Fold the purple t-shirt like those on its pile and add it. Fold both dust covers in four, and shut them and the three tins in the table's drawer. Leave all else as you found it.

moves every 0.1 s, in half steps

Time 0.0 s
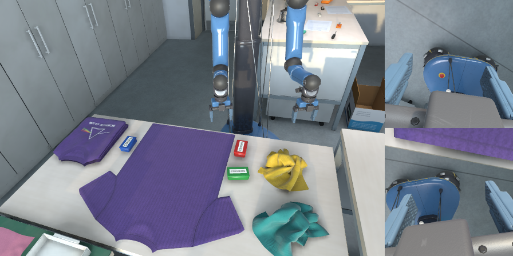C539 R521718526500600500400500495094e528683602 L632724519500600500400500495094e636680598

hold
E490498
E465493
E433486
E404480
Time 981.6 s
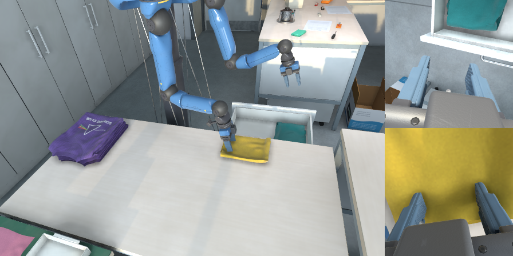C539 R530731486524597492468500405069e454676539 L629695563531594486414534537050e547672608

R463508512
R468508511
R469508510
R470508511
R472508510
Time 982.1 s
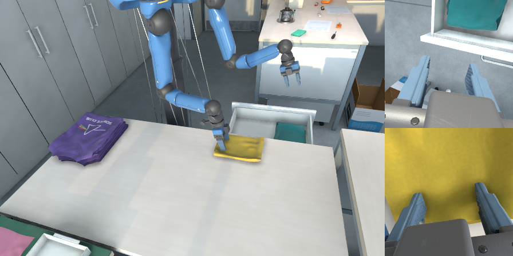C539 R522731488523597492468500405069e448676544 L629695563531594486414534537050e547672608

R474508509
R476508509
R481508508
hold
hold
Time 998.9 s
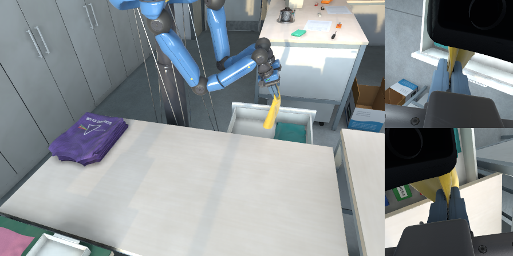C539 R592684522541591493586459470006e497666534 L600684547537591481414542530007e535675609

R518518522501498502500 L519520523501500504500
R516522520503498503500 L516522520
R515526519501500504500 L515524519503498503500
R514526517 L514526517
R513528515501500502500 L513528515500500503500
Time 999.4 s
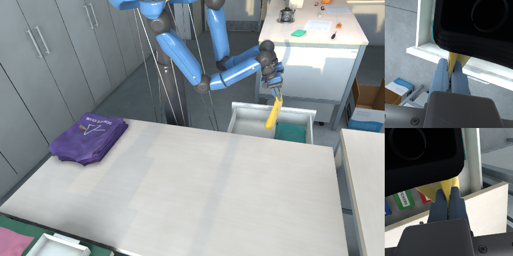C539 R596690527538592494588462471006e499665535 L605690552534592482413538530007e534675612

R511528514503500503500 L510528515501500504500
R510528512503500503500 L510528512
R508528509 L509526511501500502500
R508526509500500503500 L508526509
R505522509 L506524508500500503500
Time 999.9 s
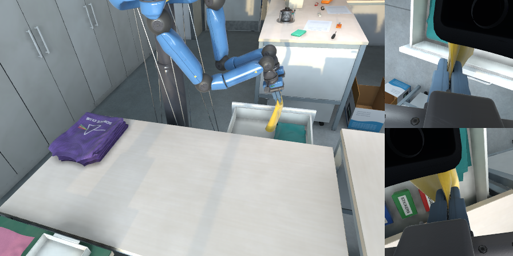C539 R599699531535593496589465470006e501664536 L608698556532593483412536530007e533675614

R504518507501500502500 L504522507
R501512504 L502510506
L500502503
R500498500
hold
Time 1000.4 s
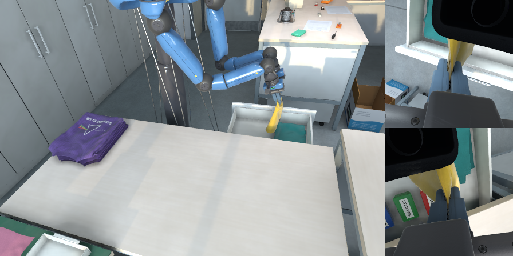C539 R600701532535594496589466470006e501664537 L609701557531594483411535530007e533675614

hold
L500500500501500502500
hold
hold
hold
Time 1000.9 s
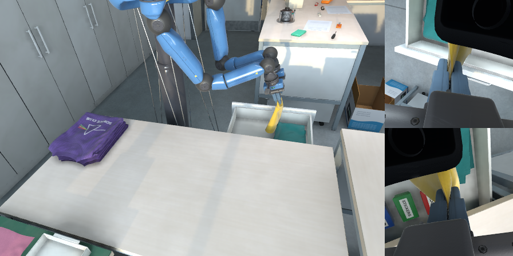C539 R600701532535594496589466470006e502664536 L609701557530594483411534530007e533675614

hold
hold
hold
R500500500
hold
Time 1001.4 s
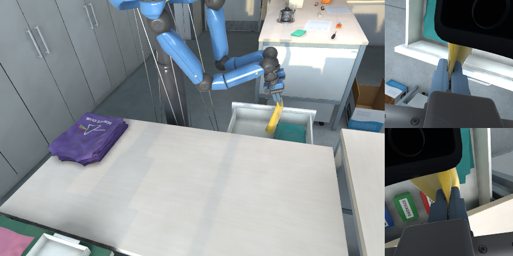C539 R600701532535594496589466470006e502664536 L609701557530594483411534530007e533675614

hold
hold
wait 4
R503500500499500498500 L503500497499500496500
R506502498499500496500 L506502498498500494500
R507504496498500494500 L506504498498500494500
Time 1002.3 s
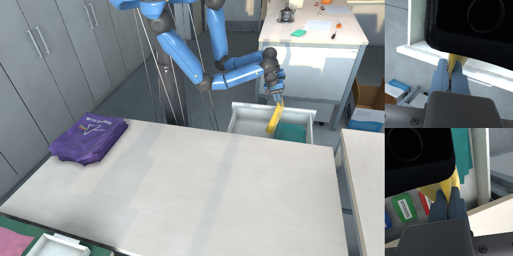C539 R601702531536593496588464470006e501664537 L609702557532593482412536530007e532675614

R506504498496500493500 L509504498498500494500
R507504499495500491500 L509504498496500493500
R506506498497500490500 L506506498497500490500
R504508499497500490500 L504508499497500490500
R504510499497500490500 L504510499497500490500
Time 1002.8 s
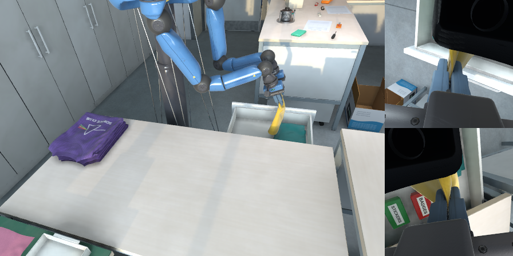C539 R603704531544590492585456471006e498665537 L611704556539590480415543529007e530676617

R504510499497500490500 L506510498497500490500
R503512497497500490500 L503512497496500488500
R503514497496500488500 L502514499496500488500
R502514499496500488500 L502514499496500488500
R498518501497500490500 L500518500497500490500
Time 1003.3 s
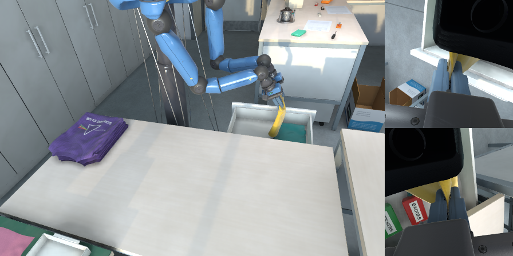C539 R604707530553584489580447473006e493668538 L612707556548584477420553527007e525676620

R497520503496500493500 L497520503496500493500
R491524502498500494500 L493524504498500494500
R490526503498500494500 L488524504498500494500
R482526507499500496500 L482526507
R476526509 L475526507
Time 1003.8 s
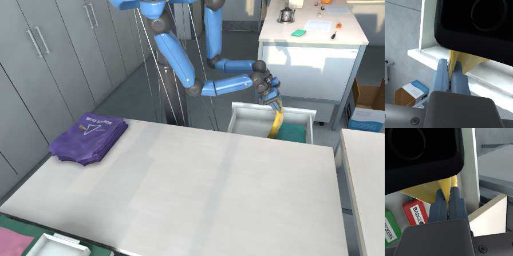C539 R601714531557581488577441474006e487670538 L610714557553581475423558526007e520676625

R469526510 L468526511
R463526512 L463526512
R457526514501500502500 L459528516501500502500
R454528517501500504500 L456528515
R454530517501500504500 L453528515501500504500
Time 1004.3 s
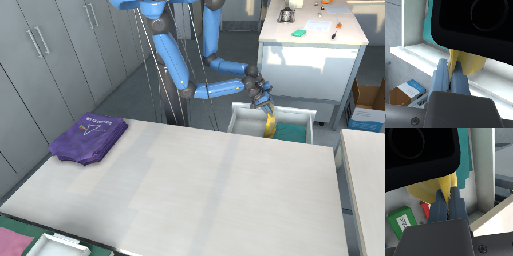C539 R591722535556582488578443474006e478673539 L599722560552582475423557527007e513675633

R453530515501500504500 L451528516502500506500
R453530515502500506500 L454530517502500506500
R455532514504500507500 L456532515502500509500
R457532514504500507500 L456532515502500509500
R457532514502500509500 L457532514504500507500
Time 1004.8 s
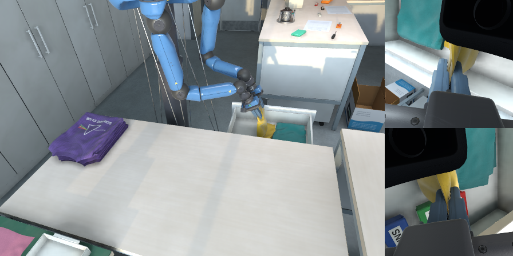C539 R578731539552585490581448473006e468675539 L586731565547585477419552528007e509673640

R460532514502500509500 L460532512504500507500
R462534513504500507500 L462534513502500509500
R466532512502500506500 L465532513501500507500
R468530511502500506500 L468530511502500506500
R469530510502500506500 L469530510502500506500
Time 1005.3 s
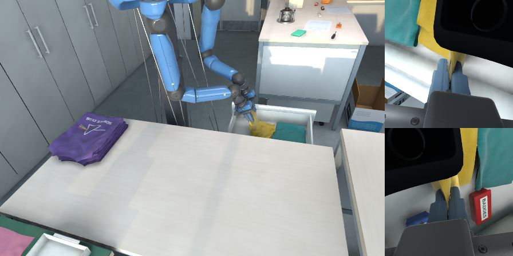C539 R568740543546589492584454472006e462676539 L576740568541589479416545529007e508672645

R469530510502500506500 L471530508502500506500
R472528510502500506500 L472528510502500506500
R475528510502500506500 L474528509502502506500
R476526509502500506500 L476526509501500507500
R477524506501500504500 L478524508
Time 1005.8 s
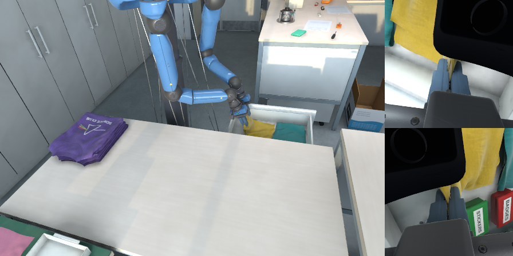C539 R560748545541591493586459471006e459676538 L569748571536591481413540529007e508671647

R479524506501500504500 L479524506501500504500
R481522505501500504500 L482522507
R484520505501500504500 L484520505501500504500
R485520504501500504500 L485518504502500506500
R488516504503500503500 L488518504
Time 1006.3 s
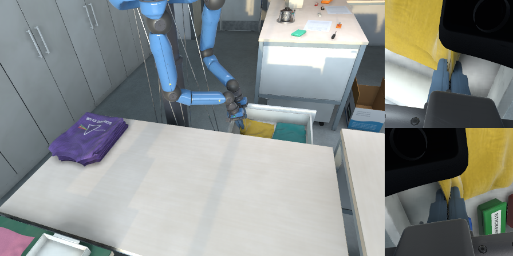C539 R555753547537593494588463470006e458676538 L564753572533593482412537530007e509671649

R490514503 L490514503501500502500
R494508502501500502500 L493508504
R498502501
L500500500
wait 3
R500500500500500500508 L500500500500500500507
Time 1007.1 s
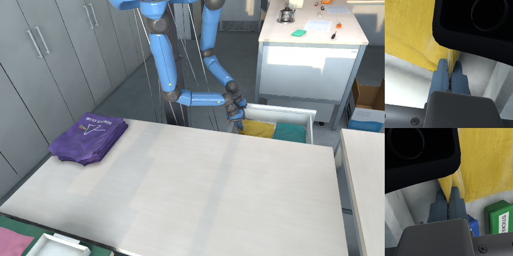C539 R554756547536593495588464470006e458676538 L562756573531593482411535530007e510671649

hold
hold
hold
hold
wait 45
R500498500500500500508 L500498500500500500508
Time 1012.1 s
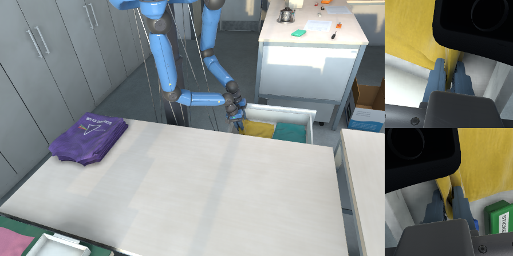C539 R554756547536593495588464470014e458676538 L562756573531593482411535530014e510671649

hold
hold
hold
hold
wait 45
R500500500500500500508 L500500500500500500508
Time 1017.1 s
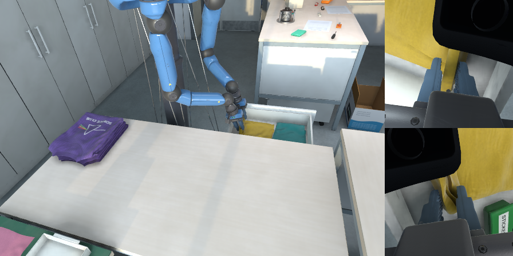C539 R554756547536593495588464470022e458676538 L562756573531593482411535530022e510671649

hold
hold
hold
hold
hold
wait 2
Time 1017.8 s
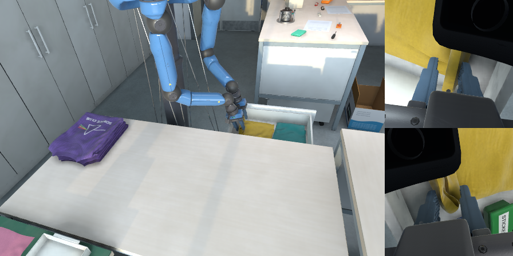C539 R554756547536593495588464470030e458676538 L562756573531593482411535530030e510671649

R498498501 L497498500
R494494502 L494494502
R490488503 L491490505
R490484503 L490484503
R488482504 L490480503
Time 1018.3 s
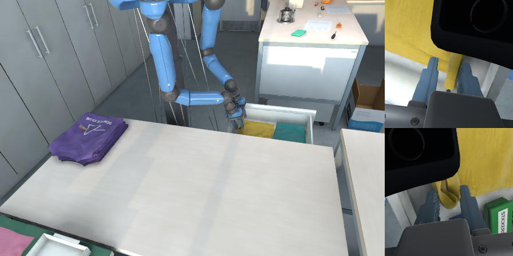C539 R552753548536593495588464470030e455676538 L560753573531593482411536530030e510670651

R487478503 L488476504
R487472503 L487472503
R488468504 L488468504
R493464504 L490464503
R494460502 L494462502
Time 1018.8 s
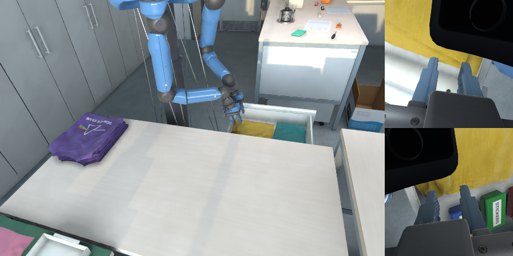C539 R549744549536593495588464470030e451676537 L557744574531593482411535530030e510668656

R496462501 L496462501
R498466501 L498466501
R500476500 L500476500
hold
hold
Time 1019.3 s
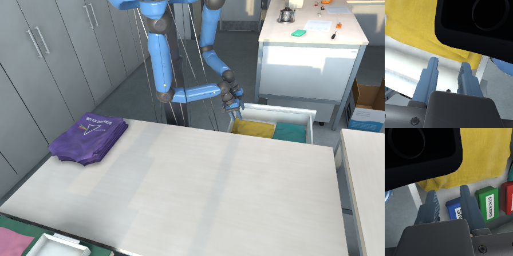C539 R548738549536593495588464470030e449676537 L557738575531593482411535530030e509667658

L500500500
hold
R502492499 L506494498
R503480500497500500500 L518486493500500503500
R503472497497502500500 L525480490499502506497
R503466495497504500500 L531476490499502506500
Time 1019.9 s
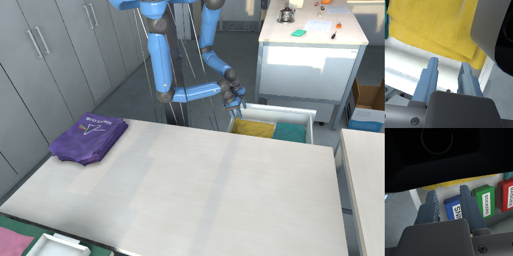C539 R549734549536593494588464470030e449676537 L560735573529594482411533530030e507668654

R502462490496504501503 L535472492501500507500
R504460489496502501500 L538472492501500507500
R503458485497502500500 L539476494501500507495
R500458482496504501500 L542480497501500507500
R499458480496504501500 L543484499499502508497
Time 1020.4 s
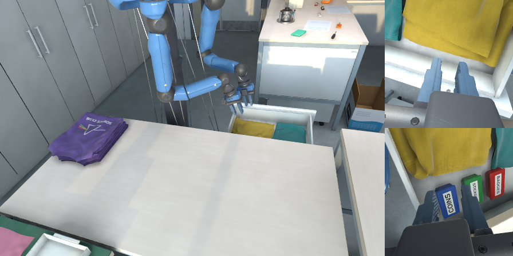C539 R549723545535593489587463468033e450676537 L571729572522596482409527531022e505672643

R502458477496504501500 L542492501494502512500
R500460472497506500505 L546496512490502513496
R498460463497508500500 L550500529486502514500
R495460453498510501504 L552502545483502517496
R494460443500510500500 L552502558481504518500
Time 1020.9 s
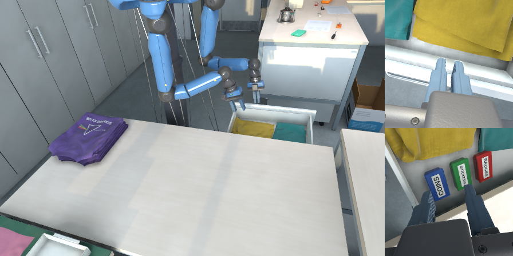C539 R549712536534593485585463464042e452676538 L584728578508595471406517531011e507674629

R492462434500510500503 L547504565482504520500
R492464429500510500500 L539506566482504520500
R492468427500510500503 L528508560481502518497
R489472426498510501500 L514510548481502518500
R486476429497510500503 L502520537481502515500
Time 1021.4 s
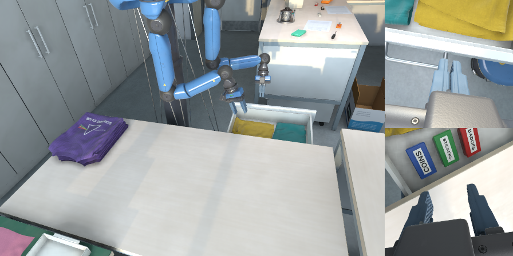C539 R547702516533593482582463456048e454676538 L593730594490588453405506532005e519676622

R484478436499510498500 L494534531482502512500
R482482440500510500500 L490544526482502512495
R480484444498508501500 L488552520482500512500
R480486447498508501504 L490552513483500511500
R475488448500508500500 L489546506486500509500
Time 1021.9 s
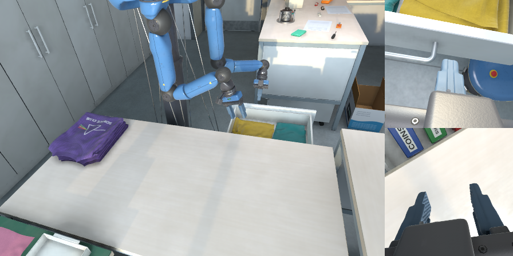C539 R541697500531593479577463449055e455676538 L591742600480576438405501532000e527676622

R472490450500508500500 L490538500489500506500
R472492456498508501500 L491532495493500504500
R471494459498506501503 L491526492494500502500
R474496462500506500500 L490524488496500501500
R478496466500506500500 L491520486496500501500
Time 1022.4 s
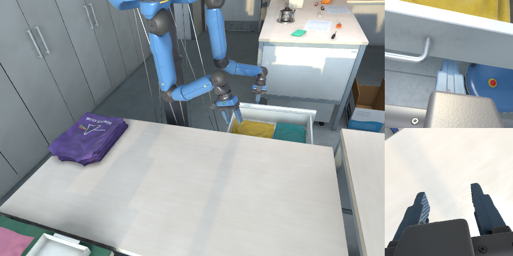C539 R534695487530593478574463444058e455676538 L588751599477570432405500532000e532676623

R480496470 L491516486
R485498479498504501500 L495512491497500500500
L496504495
hold
L500500500
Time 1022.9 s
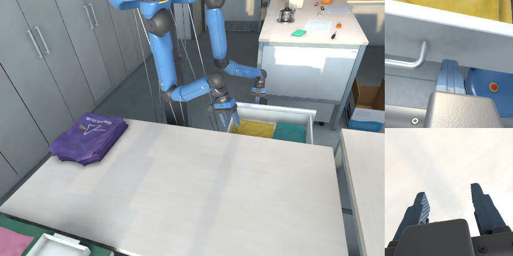C539 R531695483529593476573463442058e456676538 L587754597476568430405500532000e532676623

hold
hold
L499498496
L497498490
L496500488
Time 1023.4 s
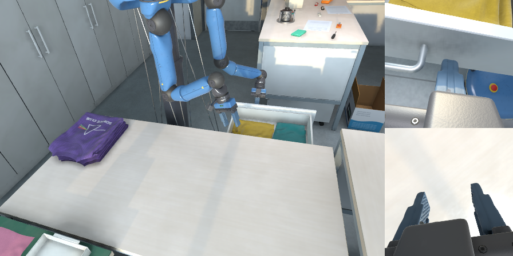C539 R531695483529593476573463442058e456676538 L587754596476568431405500532000e531676623

L496500488
L496500488
L494500487
L493500485
L495500484
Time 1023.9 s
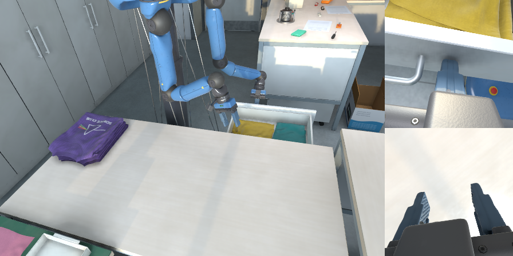C539 R531695483529593476573463442058e456676538 L585754592476568431405500532000e530676622

L494498479
L490498472
L488498466
L487500462
L486500457
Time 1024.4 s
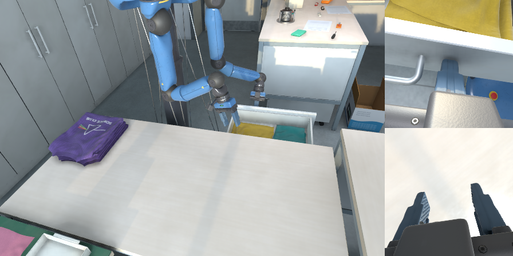C539 R531695483529593476573463442058e456676538 L583754584477568431405500532000e526676622

L483498454
L484498451
L484500451
L483500454
L483498454
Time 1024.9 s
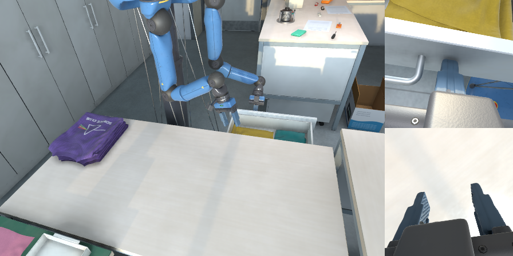C539 R531695483528593476573463442058e456676538 L579754572477568431405500532000e523676622

L482498453
L482500453
L483500454
L483500454
L483498454
